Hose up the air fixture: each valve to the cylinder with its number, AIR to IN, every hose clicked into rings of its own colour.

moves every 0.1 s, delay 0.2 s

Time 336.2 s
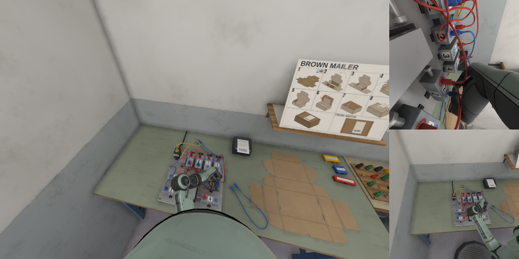C546 R536691332571565474537497593000t520543629i524567633m508554576r486552567e506668235 E507546

hold
hold
hold
R500502500
hold
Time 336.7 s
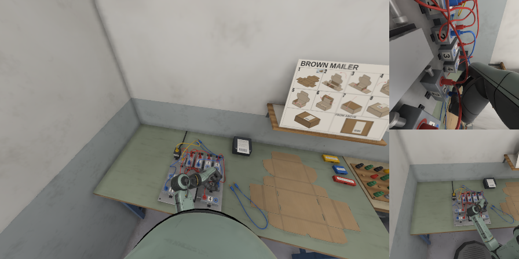C546 R536692332571565474537497593000t520543629i524567633m508554576r486552567e506668235 E507546

hold
R500500500i506473480
R500499500t505521487i505478483m500499502r500499502
R500498500t503509494i502493492m500498508r500499506
R500497500501500500500t502498499i499506497m500499508r500497511
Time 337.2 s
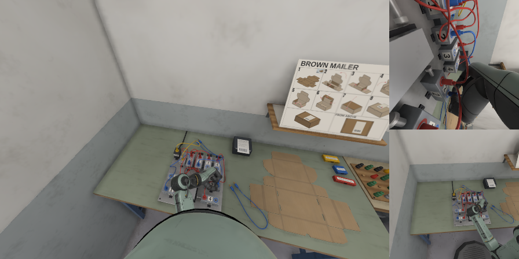C546 R536692332571565474537497593000t520543629i525566633m508554576r486552567e506668235 E507546

R501492500t502495500i499508498m500500507r500498510
R502488500t501495500i499509499m500500507
R503488499t500496500i499505500m500499504
R502489498t500499500i500501500m500500503
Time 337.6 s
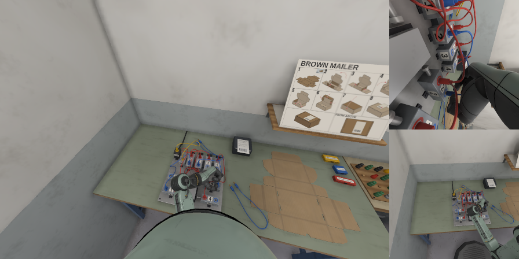C546 R536689332571566475537496593004t522539629i524573630m508552585r486548578e506668235 E507546

R501493499m500501502
hold
hold
hold
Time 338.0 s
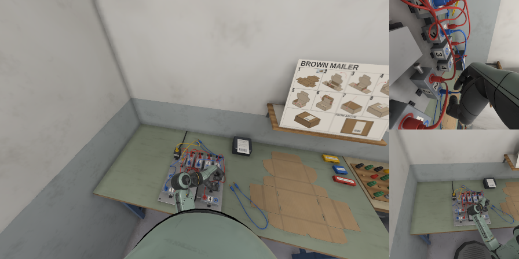C546 R537686331571566475537496593008t522537629i524576630m508552590r486549579e506668235 E507546

Rt500501500i500499500
R500501500t500504500i500496500
Ri500496500m500500499
R500502500t500503500i501495500
Rt500502500i501495500
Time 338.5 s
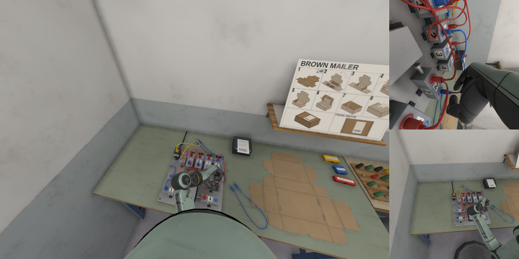C546 R537686331571566474537496593004t522540629i524573630m508553590r486549579e506668235 E507546

R500501500t500502500i501495500
R500501500t500503500i500495500
R500502500t500504500i500495500
R501504500t500504500i500495500
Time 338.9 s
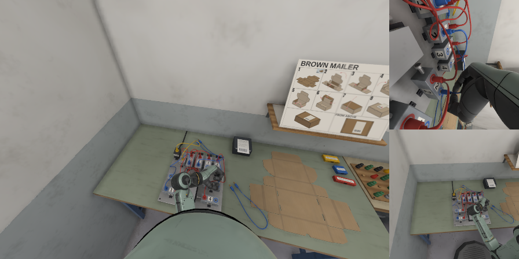C546 R537686331571566474537496593000t522543629i525567630m508553589r486549579e506668235 E507546

R501506499t500504500i501495500
R501507499t501500500i500499500
R501508500t502509495i502491494m500500499r500500499
R501510500t504519489i504483488m500500496r500500496
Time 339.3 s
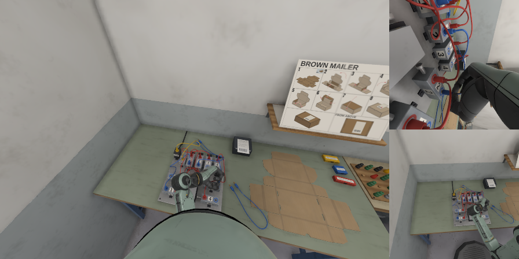C546 R537688331571566475537496593000t521545629i525564631m508553589r486549579e506668235 E507546

R501510500i504482488
R501512500t505519489m500500496r500500496
R501514500t505520489i504482489m500500496r500500497
Ri504482489m500500496r500500497
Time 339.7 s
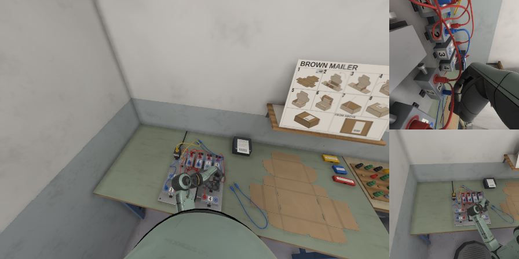C546 R537689332571566475537495593000t520546628i525563630m508553585r486549576e506668236 E507546

R500514500t505520489m500500496r500501497
hold
Rt505521488i504481488m500500497r500501497
R500513500i504481489r500501498
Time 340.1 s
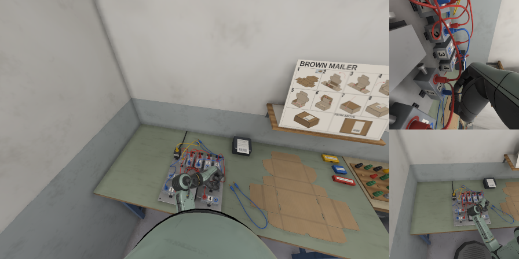C546 R537689332571566476537495593000t520546627i525563629m508553581r486549572e506668236 E507546

R500507500499500500500t505513493i503489494m500500501r500500501
R500501500500500500500t504498499i500504499m500498505r500499506
R500500501t503487501i498515501m500499509r500497508
R500499501t503485502i497518502m500501506r500499507
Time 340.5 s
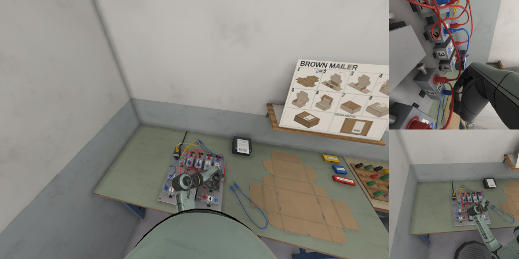C546 R537689332570567476537495593000t519547627i525563629m508553579r486550571e506668235 E507546

R499497500t503486502m499501505r500500504
R499494500t500495501i499504501m499501503
R497488502t499500500r500500501
R493482503t499502500i500499500m500500501
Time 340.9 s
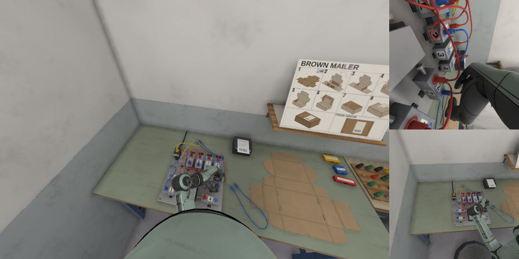C546 R537688331571567476537495593015t523533629i523580630m508553587r486548579e506668234 E507546

R487474506
R482468511501501501500
R483471523504503505500
R485479535506504509500
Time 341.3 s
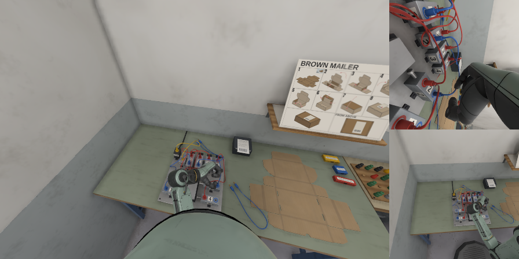C546 R533678333571567476537494593015t522533629i523580631m508552589r486548580e505668239 E507546

R488487543507505512500
R489493546507506513500
R489496547508506513500
R489498546508505512500
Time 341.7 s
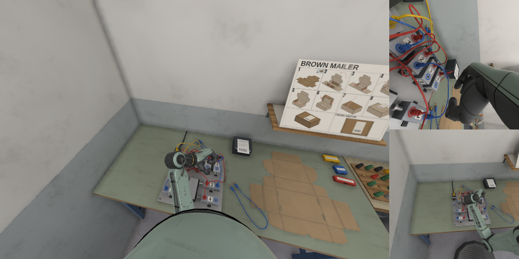C546 R526670349558578478544492589014t522533629i523580631m508552589r486548580e500667257 E507546

R489500545508505512500
R489501546509505513500
R489502546508505513500
R489503546508506513500
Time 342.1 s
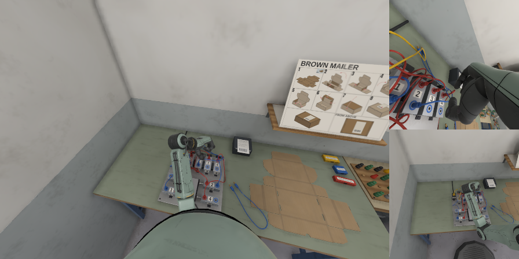C546 R520670370540590483554492584014t522533629i523580631m508552589r486548580e497663277 E507546

R488505546509506513500
R488507545509505514500
R488509544509505514500
R488512542508505513500
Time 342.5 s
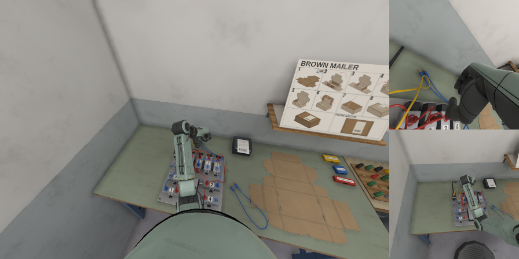C546 R514672391521597491563494578014t522533629i523580631m508552589r486548580e497656292 E507546

R490513537508505512500
R491513530507504510500
R492511522506503507500
R494508515504502505500
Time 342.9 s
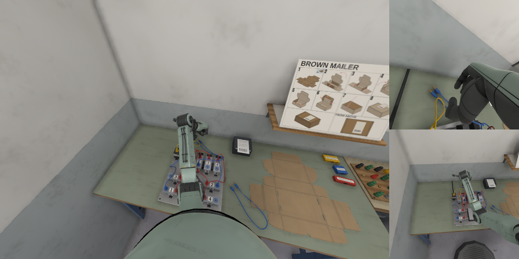C546 R508677409501600500569499572014t522533629i523580631m508552589r486548580e498650303 E507546

R497505507503501503500
R499502502
hold
hold
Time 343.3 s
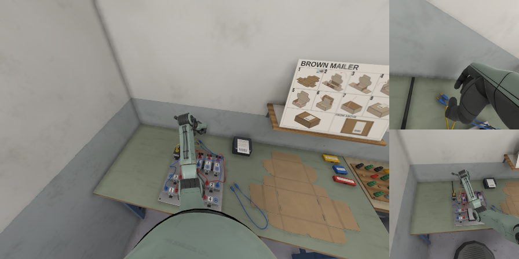C546 R506680415495600505571500570014t522533629i523580631m508552589r486548580e498647306 E507546

R499509503502501502500
R497519508504503504500
R495529513507505506500
R494534515509506507500
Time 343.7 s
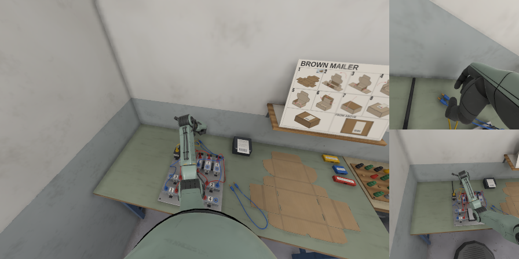C546 R505681416494600507572500570014t522533629i523580631m508552589r486548580e498648306 E507546

R494535514509505508500
R495532513509505507500
R496525510508504506500
R497519506506503504500
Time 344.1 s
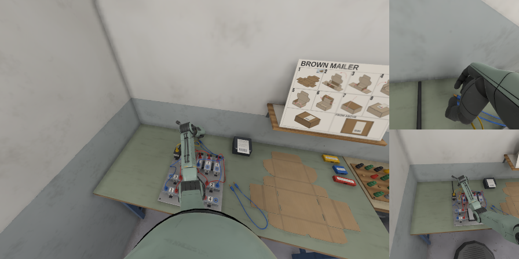C546 R502697424483597520578500563014t522533629i523580631m508552589r486548580e498649304 E507546

R500516502503502502500
R501514499
R502511498
R502509497
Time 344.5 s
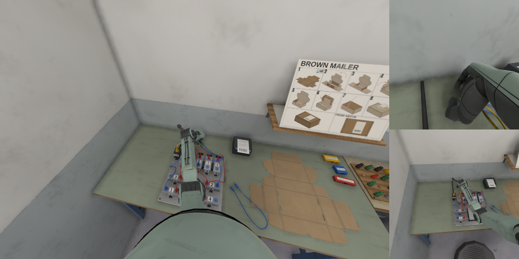C546 R501705426479594527580500560014t522533629i523580631m508552589r486548580e498649304 E507546

R503506497
R504503496
R508501494
R511501493
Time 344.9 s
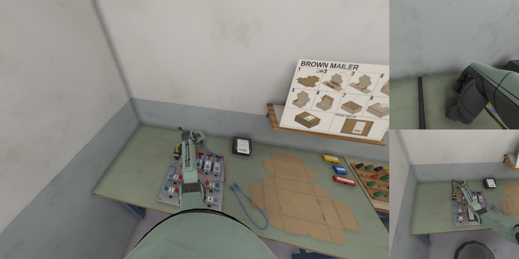C546 R502709425479594527580500560014t522533629i523580631m508552589r486548580e499650302 E507546

R510501491
R509500490
R508500489
R507500490
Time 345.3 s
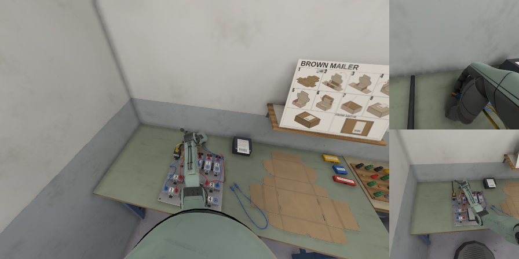C546 R506709421479594527580500560014t522533629i523580630m508552589r486548580e501652299 E507546

R505501492
R502501495
R501501497
R500501499
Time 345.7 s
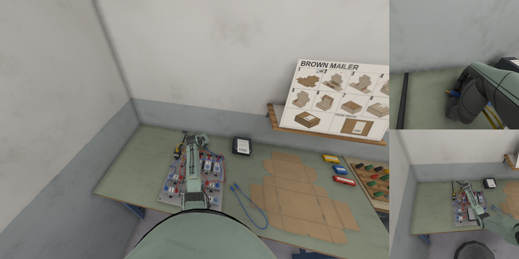C546 R509709418479594527580500560014t522533629i523580630m508552589r486548580e502655295 E507546

hold
hold
Ri500499500
Ri500498500
Rt500504500i500495500
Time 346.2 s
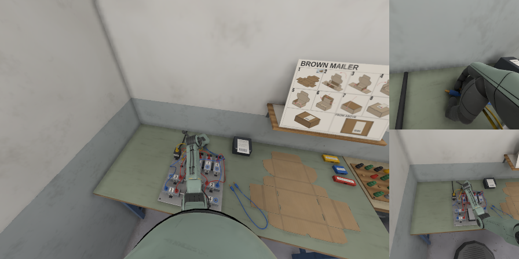C546 R509709417479594527580500560014t522533629i523580630m508552589r486548580e502655294 E507546

hold
Rt500504500i500495500
Ri501495500
Rt500502500i501495500
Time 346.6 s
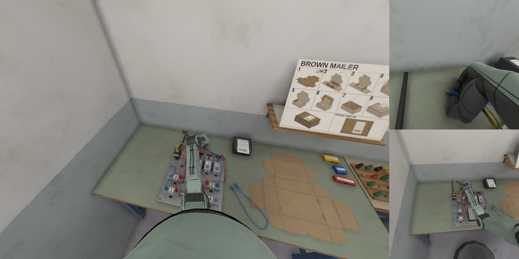C546 R509709417479594527580500560009t522536629i524576631m508552589r486548580e502655294 E507546

Rt500502500i501495500
Rt500503500i500495500
Ri500495500
Rt499500500i500499500
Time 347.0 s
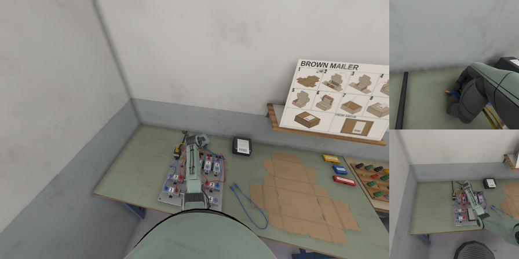C546 R509709417479594527580500560003t522539629i525569631m508552589r486548580e502655294 E507546

Rt500502499i501496498r500500499
Rt500506498i501493497m500500497r500500497
Rt501508497i502491496m500500496r500500496
Rt501508497m500500496r500500496
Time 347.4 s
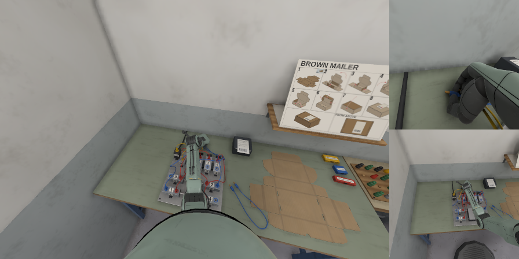C546 R509709417479594527580500560001t522540628i525567631m508552589r486548579e502655294 E507546

Rt501509497m500500496r500500497
Ri501492496m500500496r500500497
Rm500500496r500501497
R500500501
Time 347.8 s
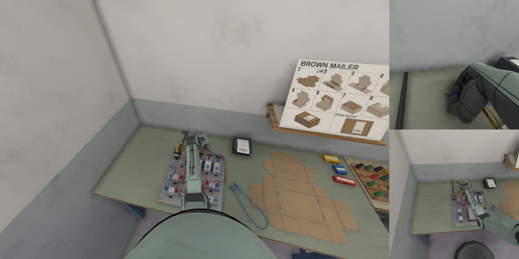C546 R509709417479594527580500560000t522541629i526566631m508552583r486548574e502656294 E507546

R502493503m500500496r500501497
R504483505t501508497i501493497r500501497
R509472505t500505498i500495498m500501497r500501497
R515466503r500501498
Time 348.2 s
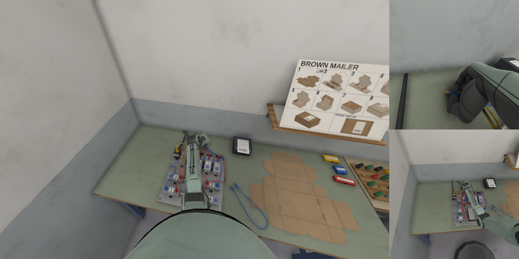C546 R510707418479594527580500560000t522541629i526566631m508553579r486550571e502655294 E507546

R520461500m500501500r500501500
R523460496
R523460491499499499500
R521460487499497497500t501506497i501494497
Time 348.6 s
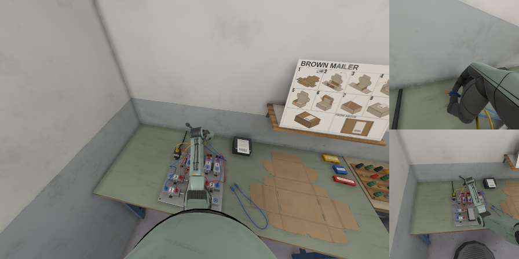C546 R516693419479594527580500560000t522541629i525566631m508554577r486551568e504654296 E507546

R516462481497494491500t501507497i501493496m500500499r500500499
R510465475494490485500t501508497i501492496
R506471472493488482500t501509496r500501499
R505476470492487481500i502491495
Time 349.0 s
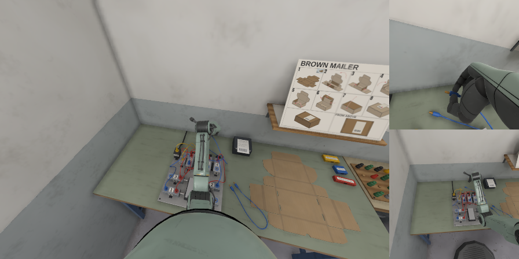C546 R525674411487596523576494565000t522541629i525566631m508554577r486551568e507654296 E507546

R505483469491487481500
R505490469491487481500
R505495469491487482500
R505497469491487482500
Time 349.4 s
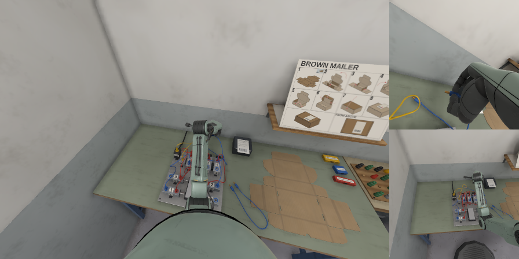C546 R529664397512599512558483580000t522541629i525566631m508554576r486552568e506657291 E507546

R505499469491487481500
R505502468490487481500
R505504468490488482500
R505506468490488483500
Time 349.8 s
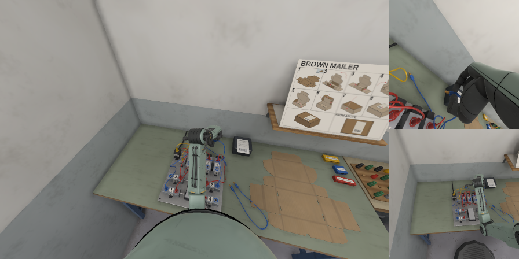C546 R533663383538592505535481592000t522541629i525566631m508554576r486552568e504662281 E507546

R505510467490488483500
R506515468490488483500i501492496
R506523469490488483500t501508496i501493496
R505530471490489485500t501505498i501495498
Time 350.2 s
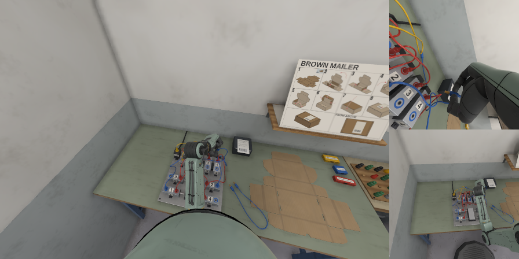C546 R536666368561580501512489599000t522541629i525566631m508554576r486552568e503666266 E507546

R503533482493493490500
R501533493m500500501r500499501
R500528499499500499500
R500520500
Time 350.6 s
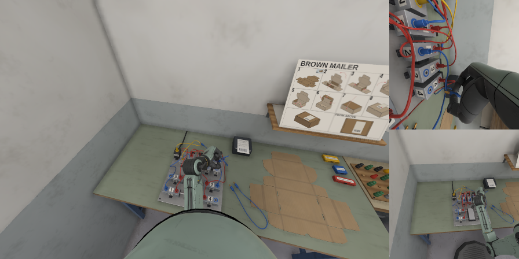C546 R539676359574567502498499600000t522541629i525566632m508554576r486552568e504668249 E507546

R500510500
R500503499
hold
hold
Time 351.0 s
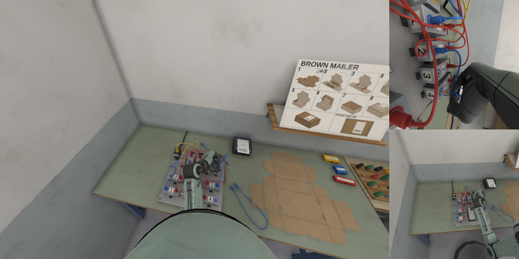C546 R539685358575566501498500600000t522540629i525566632m508554577r486551569e504668245 E507546

hold
hold
hold
hold
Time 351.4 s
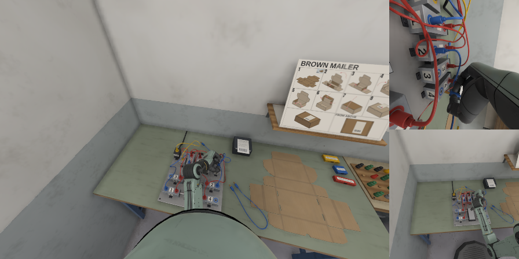C546 R539685358575567501498500600000t522540629i525566632m508554577r486551569e504668245 E507546

hold
hold
hold
R503503500506500500500
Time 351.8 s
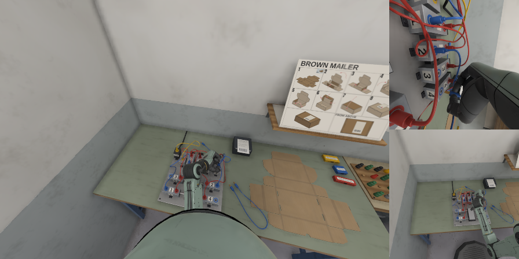C546 R539685358575567501498500600000t522540629i525566632m508554577r486551569e504668245 E507546

R506505499512500500500
R505506499509500500500m500500501r500500501
R501506499
R500506500
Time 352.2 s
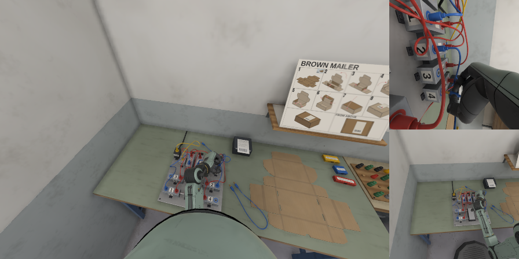C546 R540687358574566508498490599000t522540629i525566632m508554577r486551569e504668240 E507546

R500505501
R501504501
R502502501
R501502500
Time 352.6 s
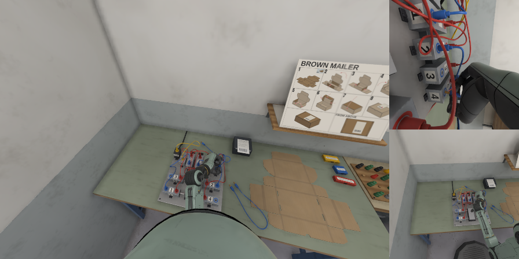C546 R540689358575566509498489599000t522540629i525566632m508554578r486551570e504668238 E507546

R499502500
R497502500
R496502499t501506498i501494497
R495502499t502507497i501493496m500500499r500500499
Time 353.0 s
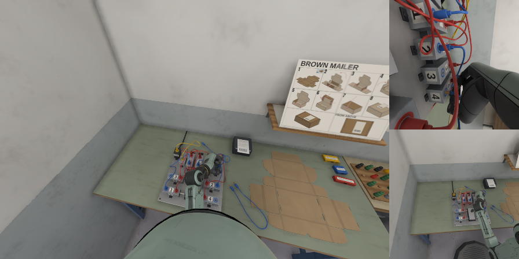C546 R540690358575566509498488599000t522540629i525566632m508554578r486551570e504668238 E507546

R494502500t502508497
Rt502509496i501492496m500500498r500501498
R497502500i501491495
Rt502510496
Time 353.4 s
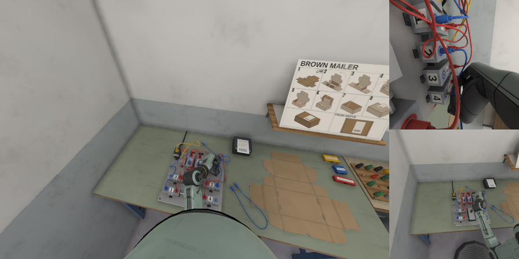C546 R538690358575566509498488599000t521541629i525566631m508554577r486551569e504668238 E507546

hold
hold
hold
R498502500t504516492i503485491m500500501r500499501
